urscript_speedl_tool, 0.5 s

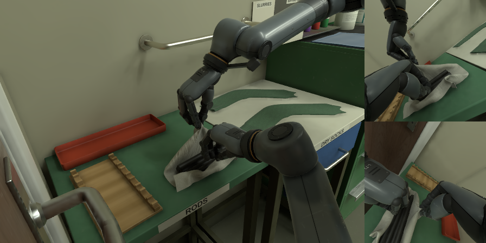R 19 310 562, -2 100 5, -90 0 -44, 0, tips 16 38 124, 24 50 125, 6 50 126, -13 48 121. L 64 378 513, -31 88 37, 55 48 -69, 0, tips 17 -40 124, 24 -52 125, 6 -52 125, -13 -52 121. Camera 425, -3 48 88, 100 7 0

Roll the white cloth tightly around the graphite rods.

speedl(in_tool([-0.001, 0.000, 0.001, 0.00, 0.00, 0.00]), a=5) # right
rq_move(255) # right
set_thumb([0.000, 0.000, 0.000]) # right
set_index([0.000, 0.000, 0.000]) # right
set_middle([0.000, 0.000, 0.000]) # right
set_ring([0.000, 0.000, 0.000]) # right
speedl(in_tool([0.004, 0.007, 0.022, 0.00, 0.00, 0.02]), a=5) # left
rq_move(255) # left
set_thumb([-0.002, 0.011, 0.002]) # left
set_index([0.002, -0.008, 0.001]) # left
set_middle([0.000, -0.002, 0.002]) # left
set_ring([0.000, 0.000, 0.000]) # left
